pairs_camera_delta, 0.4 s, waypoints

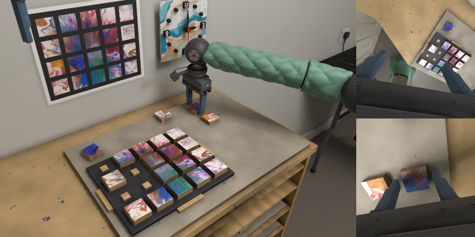R 64 -49 1089, -1 83 56, -57 -46 68, 64. L -315 -126 503, -1 83 56, 58 -45 68, 110. Camera 611, 1 -83 -56

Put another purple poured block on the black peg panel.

R: position x=+0 y=+7 z=+4 rotation rx=+0.2 ry=-0.2 rz=+0.0 grip=-24 | L: position x=+0 y=+0 z=+0 rotation rx=+0.0 ry=+0.0 rz=+0.0
